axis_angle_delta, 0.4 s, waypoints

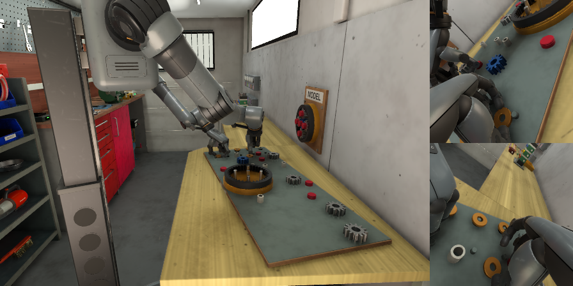R 584 125 885, -1 0 -100, 57 82 0, 28, tips 17 16 108, 27 77 109, 6 44 75, -13 40 67. L 448 184 863, 0 0 -100, -71 71 0, 15, tips 17 -24 108, 26 -65 109, 6 -44 74, -13 -40 66. Base. Camera -20 -846 1278, 38 88 -29, 92 -40 -2

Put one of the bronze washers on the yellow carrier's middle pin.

right position: 0.0 0.0 0.0; thumb: 0.0 0.1 0.0; index: 0.0 0.0 0.0; middle: 0.0 0.0 0.0; ring: 0.0 0.0 0.0
left position: 0.0 0.0 0.2; gripper: 0.0; thumb: 0.1 -0.4 -0.1; index: 0.0 0.5 -0.2; middle: 0.0 0.0 -0.4; ring: 0.0 0.0 -0.5
